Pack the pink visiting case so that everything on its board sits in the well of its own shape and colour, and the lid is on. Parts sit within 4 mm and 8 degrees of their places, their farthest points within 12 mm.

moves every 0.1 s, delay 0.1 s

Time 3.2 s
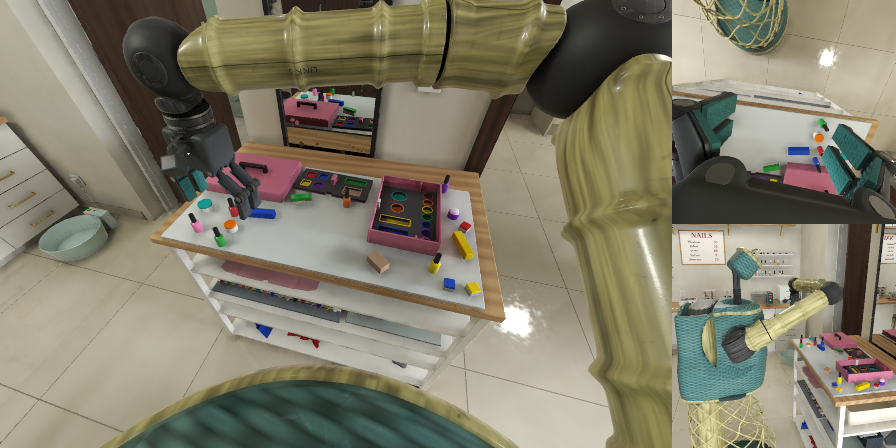C546 R452578349499600501409499540112e571518332 E523545

hold
B500500502
B500500507
B500500515
B500500523
R499500500 B500500530
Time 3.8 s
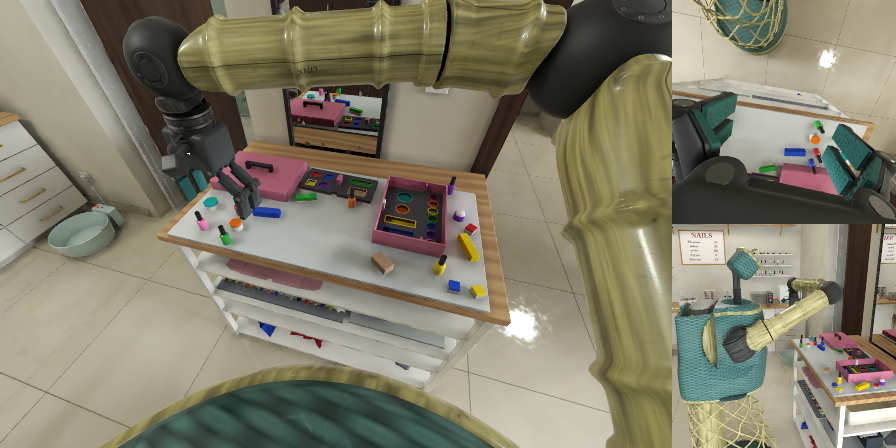C546 R452578349499600501409499540112e572518331 E523545

B500500537
R499500499 B500500544
B500500550
B500500556
R499500500 B500500562
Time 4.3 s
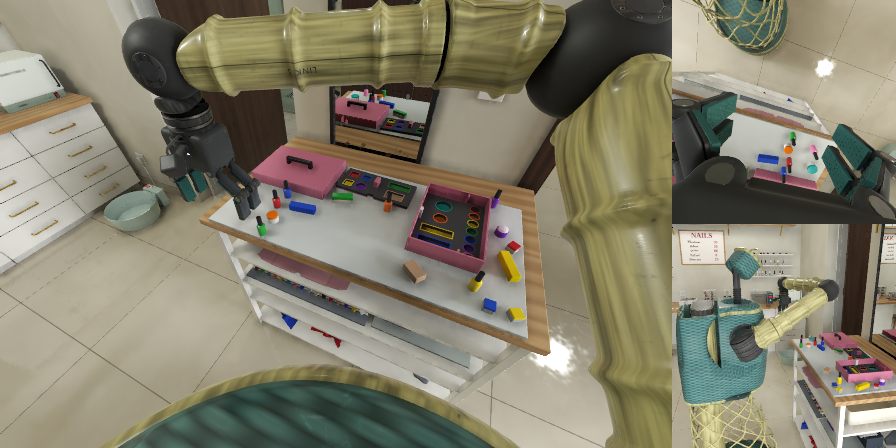C546 R452578349499600501409499540112e573518330 E523545

B500500567
B500500570
B500500574
B500500578
B500500581
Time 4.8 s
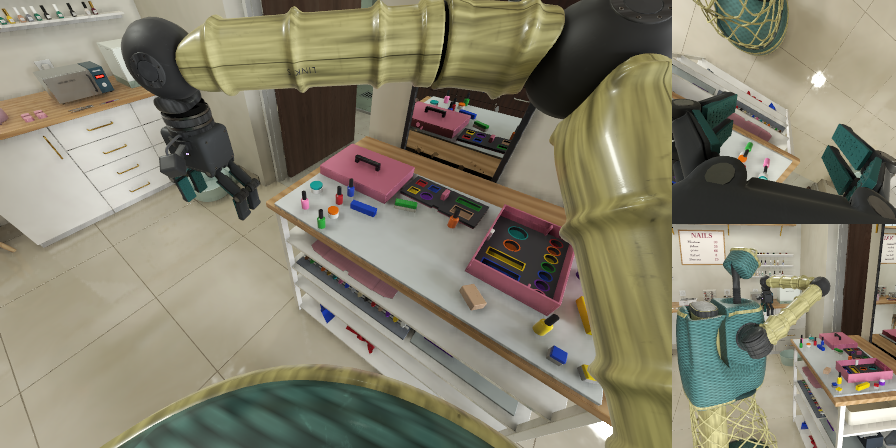C546 R451578349499600501409499540112e573517330 E523545

B500500582
B500500583
B500500584
B500500584
B500500583
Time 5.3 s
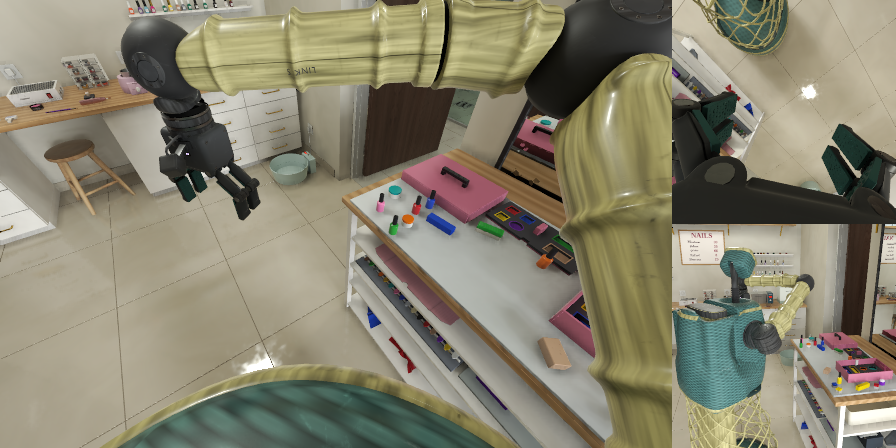C546 R451578349499600501409499540112e574517329 E523545

B500500582
B500500579
B500500576
B500500572
B500500568
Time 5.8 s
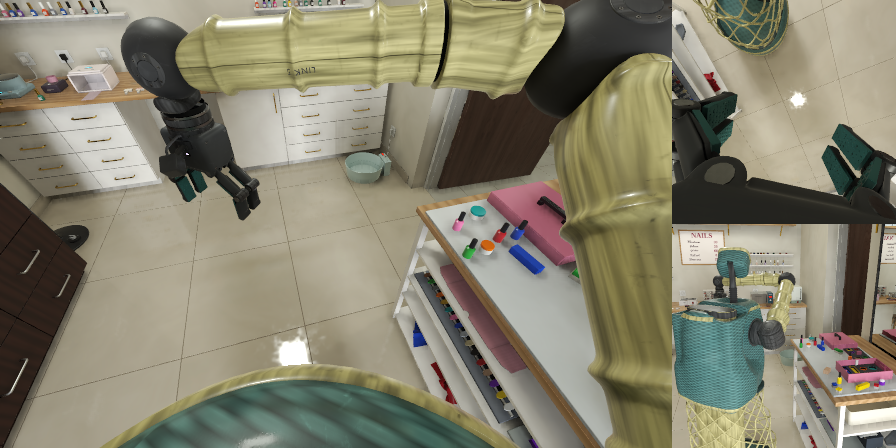C546 R451578349500600501409499540112e573517330 E523545

B500500564
B500500558
B500500552
B500500546
B500500540
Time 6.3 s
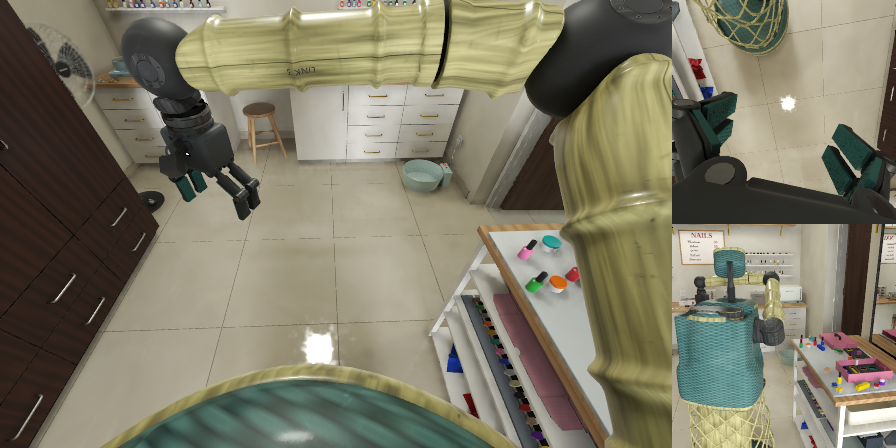C546 R451578349500600501409499540112e572517330 E523545

B500500533
R501500500 B500500526
B500500518
B500500511
R501499500 B502500504
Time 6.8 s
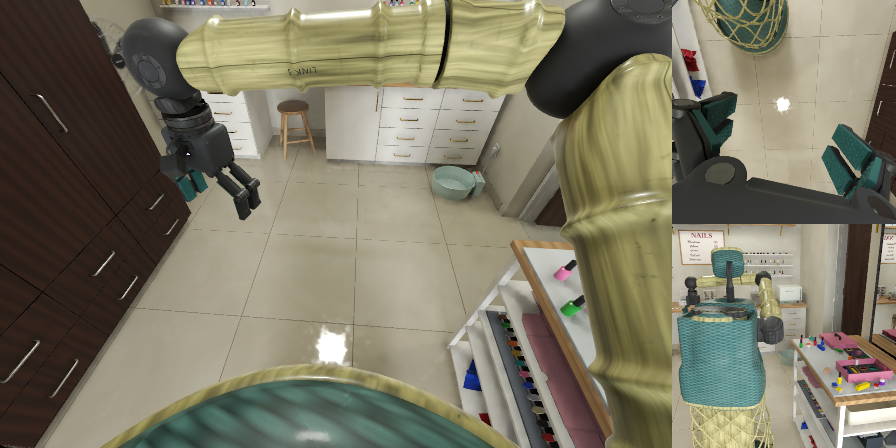C546 R452578349500600501409499540112e571517332 E523545

B511500500
B526500499
B540500500
B549500500
B553500500
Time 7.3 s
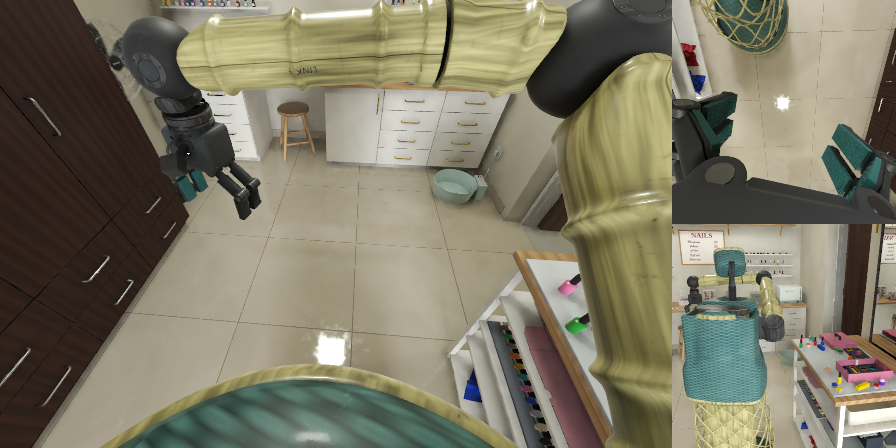C546 R452578349500600501409499540112e571517332 E523545

B551500500
B543500500
B530500500
B515500499
B504500496
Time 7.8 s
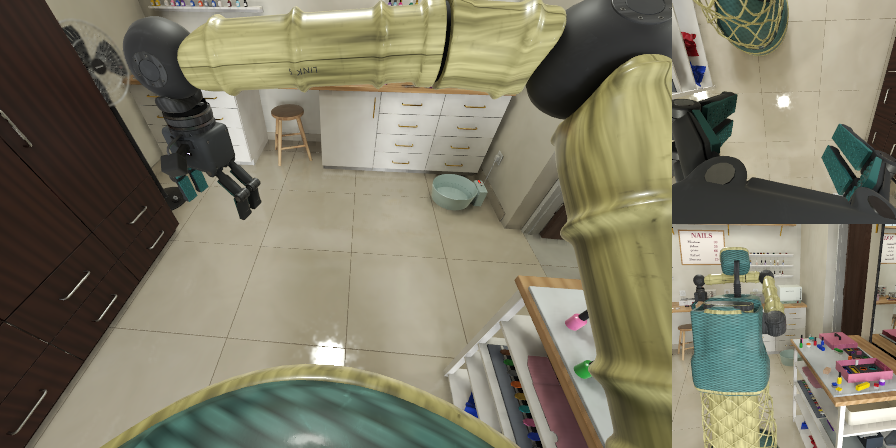C546 R452579349499600500409499540112e570517330 E523545

B500500488
B500500478
R502501501 B500500469
R502500500 B499500460
B499500452
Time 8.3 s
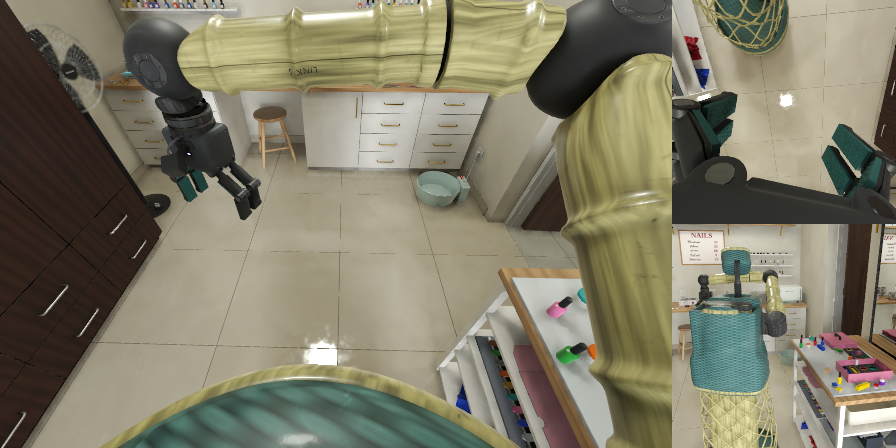C546 R452579349499600501409499540112e569517332 E523545

B499500444
R501500501 B500500438
B500500432
B500500427
B500500424
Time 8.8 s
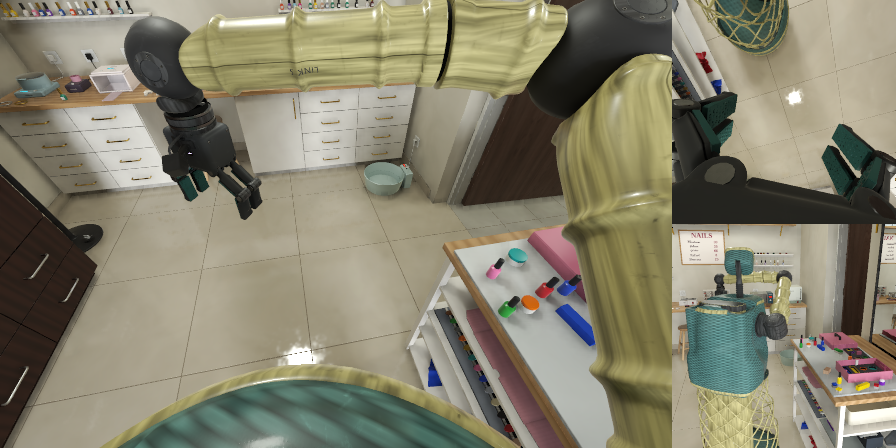C546 R452578349499600501409499540112e568518333 E523545

B500500421
R501500500 B500500419
B500500418
B500500419
B500500420
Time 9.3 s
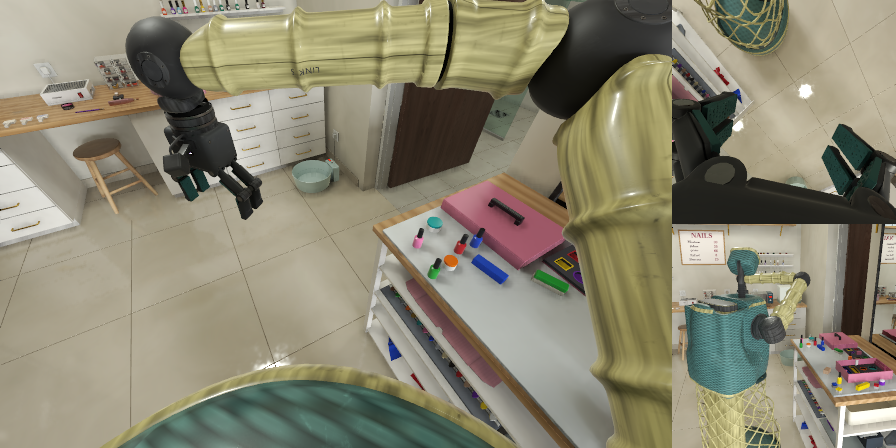C546 R452578349499600501409499540112e568518334 E523545

B500500423
B500500428
B500500433
B500500438
R499500500 B500500445
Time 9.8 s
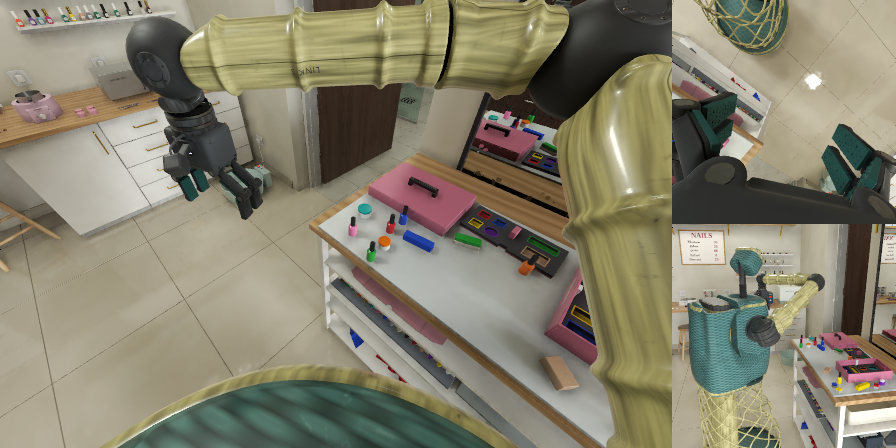C546 R452578349499600501409499540112e571518332 E523545

B500500453
R499500499 B500500461
B500500470
R499500500 B500500479
R498500500 B500500488
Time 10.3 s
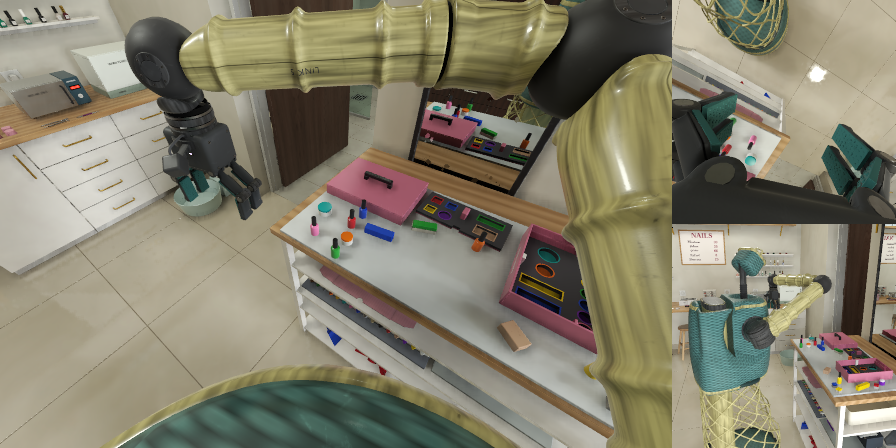C546 R452578349499600501409499540112e570518332 E523545

hold
hold
hold
hold
E493499
E471497
